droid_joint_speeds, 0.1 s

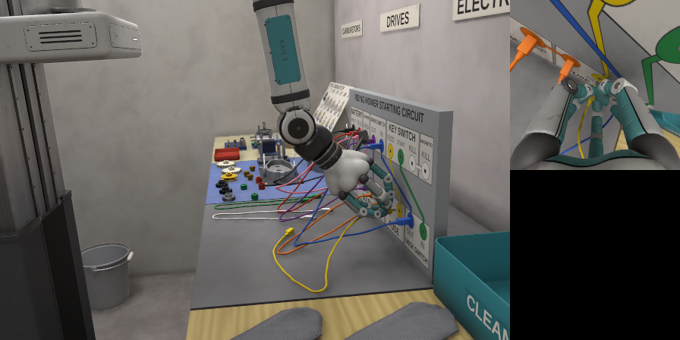R joints 11 74 98 -10 -36 110, 676 -92 97, 70 -3 -72, -26 -94 -21, 5, tips 0 -9 142, 9 -3 142, 5 7 141, -4 13 144, -12 -8 144. Torso joints 946. Base. Camera 375 -941 416, 5 97 -25, 100 -6 -6

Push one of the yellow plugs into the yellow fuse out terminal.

[0.02, 0.04, -0.04, -0.07, -0.08, 0.08, 1.00, 0.000, 0.000, 0.000, 0.000, 0.000, 0.000, 0.000, 0.000, 0.000, 0.000, 0.000, 0.000, 0.000, 0.000, 0.000, 0.000, 0.000, 0.000, 0.00]
